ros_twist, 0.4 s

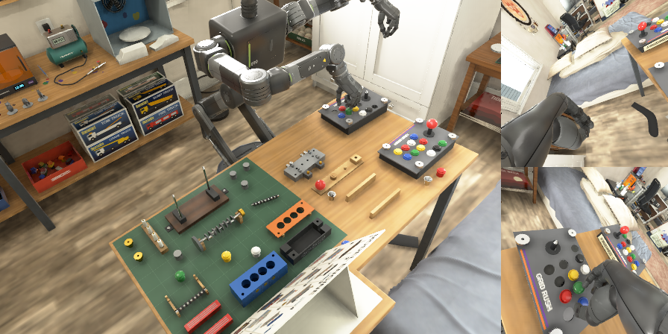R 479 90 885, -17 -10 -98, 85 49 -20, 18, tips 14 23 124, 15 69 124, 6 43 74, -10 41 66, -22 39 60. L 368 462 993, 1 0 -100, -95 -30 0, 0, tips 13 -44 122, 24 -48 125, 7 -54 126, -10 -42 61, -22 -40 55. Base. Camera 1192 -866 1735, -59 40 -70, 64 77 -10

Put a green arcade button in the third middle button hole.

right_twist: {linear: {x: 0.003, y: -0.001, z: 0.052}, angular: {x: 0.00, y: 0.00, z: 0.00}}
right_gripper: {position: 0.019}
right_thumb: {thumb_x: 0.000, thumb_y: 0.000, thumb_z: 0.000}
right_index: {index_x: 0.000, index_y: 0.002, index_z: 0.003}
right_middle: {middle_x: 0.000, middle_y: 0.000, middle_z: 0.000}
right_ring: {ring_x: 0.000, ring_y: 0.000, ring_z: 0.000}
right_little: {little_x: 0.000, little_y: 0.000, little_z: 0.000}
left_twist: {linear: {x: 0.002, y: 0.000, z: -0.001}, angular: {x: 0.00, y: 0.00, z: 0.00}}
left_gripper: {position: 0.000}
left_thumb: {thumb_x: 0.000, thumb_y: 0.000, thumb_z: 0.000}
left_index: {index_x: 0.000, index_y: 0.000, index_z: 0.000}
left_middle: {middle_x: 0.000, middle_y: 0.000, middle_z: 0.000}
left_ring: {ring_x: 0.000, ring_y: 0.000, ring_z: 0.000}
left_little: {little_x: 0.000, little_y: 0.000, little_z: 0.000}
cmd_vel: {linear: {x: 0.000, y: 0.000}, angular: {z: 0.000}}
